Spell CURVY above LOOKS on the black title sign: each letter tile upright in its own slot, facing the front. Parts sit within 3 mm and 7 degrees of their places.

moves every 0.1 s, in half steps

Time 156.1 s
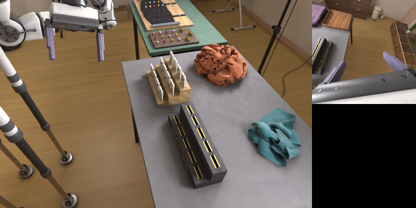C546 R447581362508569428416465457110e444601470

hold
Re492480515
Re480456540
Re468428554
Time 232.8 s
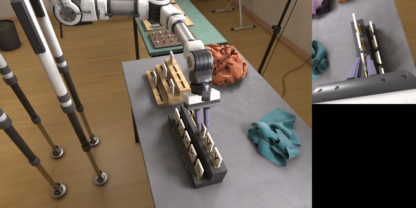C546 R538649357510588454403500477016e502593469

R500476500
R500458511
R496442531
R491438558500500500505
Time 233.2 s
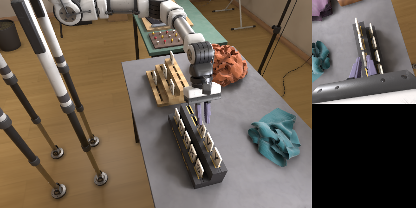C546 R538642360511588454403500477016e501589472

R484448583
R482464601501500501500
R482476607e472494599
R480484608e466504599
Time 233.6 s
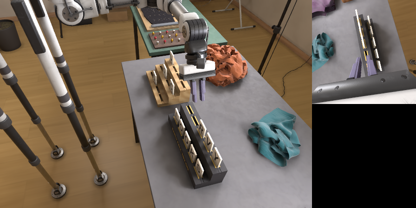C546 R534633378511588454403500477016e498585490

R480490608501500501500
R480492611
R480496611
R482494610501500501500
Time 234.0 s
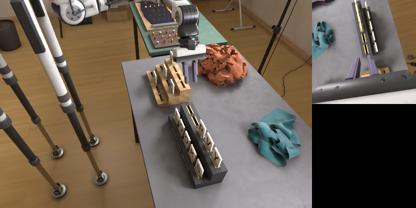C546 R530632401511589455403500477021e488586510

R482494610
R482494610503500500500
R480494611
R482492610
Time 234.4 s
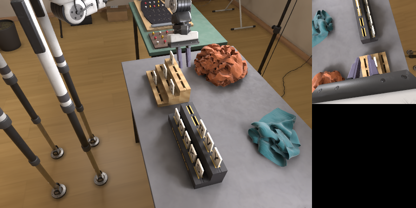C546 R526630423511589456403501477021e475587526

R482494610503500503500
R482496610
R482500610
R480504608
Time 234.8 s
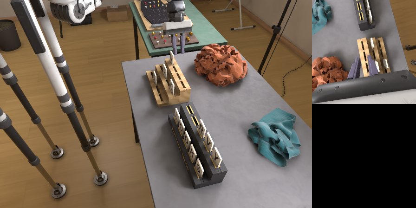C546 R523629442511590457403500477021e459588539

R480510608e419526542
R483522597
R487536577
R492544551
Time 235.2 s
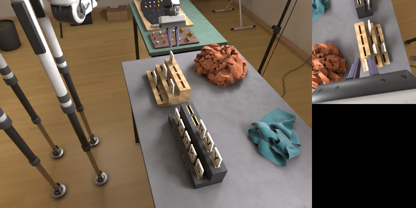C546 R519632463510589457403500477021e444594546

R495540524
R498528507
hold
R500504500
